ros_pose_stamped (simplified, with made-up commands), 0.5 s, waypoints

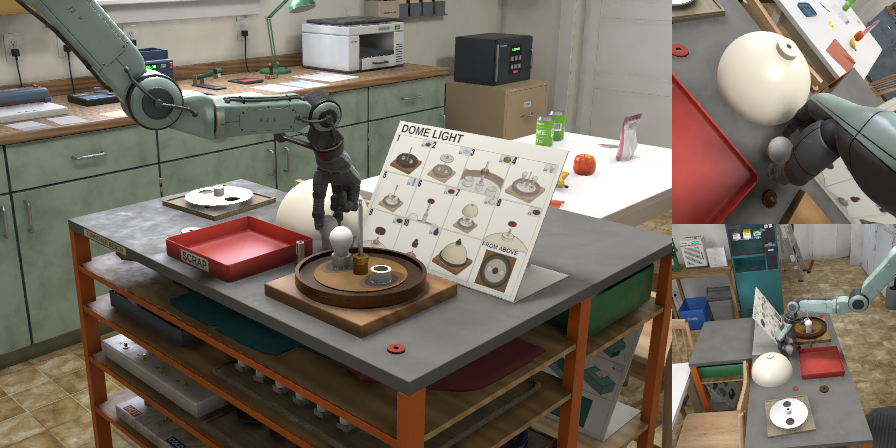R 682 114 63, -20 -17 -96, 73 63 -26, 35, tips 20 19 149, 20 93 150, 8 52 89, -13 48 79. Base. Camera 147 -1456 606, 32 90 -31, 94 -33 -1
pose: {position: {x: 0.6823, y: 0.1138, z: 0.0626}, orientation: {x: -0.412, y: -0.902, z: 0.121, w: 0.053}}
gripper: {position: 0.0349}
thumb: {thumb_x: 0.0199, thumb_y: 0.0187, thumb_z: 0.1488}
index: {index_x: 0.0196, index_y: 0.0930, index_z: 0.1501}
middle: {middle_x: 0.0082, middle_y: 0.0524, middle_z: 0.0891}
ring: {ring_x: -0.0133, ring_y: 0.0484, ring_z: 0.0793}
base: {forward: 0.0000, left: 0.0000, turn_left: 0.000}

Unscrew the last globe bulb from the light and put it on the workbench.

pose: {position: {x: 0.6789, y: 0.0979, z: 0.1115}, orientation: {x: -0.451, y: -0.881, z: 0.134, w: 0.042}}
gripper: {position: 0.0352}
thumb: {thumb_x: 0.0200, thumb_y: 0.0187, thumb_z: 0.1488}
index: {index_x: 0.0196, index_y: 0.0928, index_z: 0.1501}
middle: {middle_x: 0.0082, middle_y: 0.0524, middle_z: 0.0893}
ring: {ring_x: -0.0133, ring_y: 0.0484, ring_z: 0.0795}
